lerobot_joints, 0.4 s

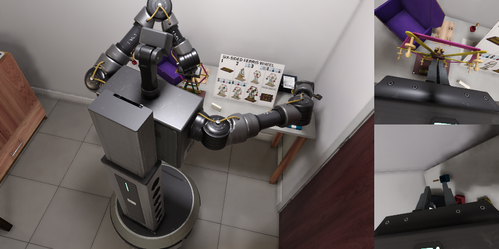R joints 88 45 -113 57 -25 -12 7, 784 -537 68, 74 -17 -66, -68 -20 -71, 30. L joints 128 -12 -118 122 -70 -6 54, 477 40 171, 55 16 -82, 27 -96 0, 3. Torso joints 562. Base. Camera -501 -404 1174, 54 25 -80, 47 -88 5
{"right_j1.pos": 87.9, "right_j2.pos": 45.5, "right_j3.pos": -112.5, "right_j4.pos": 57.0, "right_j5.pos": -25.4, "right_j6.pos": -12.0, "right_j7.pos": 6.6, "right_grip.pos": 27, "left_j1.pos": 127.6, "left_j2.pos": -12.1, "left_j3.pos": -118.5, "left_j4.pos": 121.7, "left_j5.pos": -69.6, "left_j6.pos": -5.9, "left_j7.pos": 54.0, "left_grip.pos": 3, "t1.pos": 561.6, "forward.pos": 0.0, "left.pos": 0.0, "turn_left.pos": 0.0}

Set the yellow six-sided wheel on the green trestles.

{"right_j1.pos": 87.9, "right_j2.pos": 45.4, "right_j3.pos": -112.5, "right_j4.pos": 57.0, "right_j5.pos": -25.4, "right_j6.pos": -12.0, "right_j7.pos": 6.6, "right_grip.pos": 27, "left_j1.pos": 127.0, "left_j2.pos": -12.3, "left_j3.pos": -118.9, "left_j4.pos": 121.9, "left_j5.pos": -69.7, "left_j6.pos": -6.6, "left_j7.pos": 54.5, "left_grip.pos": 0, "t1.pos": 561.6, "forward.pos": 0.0, "left.pos": 0.0, "turn_left.pos": 0.0}
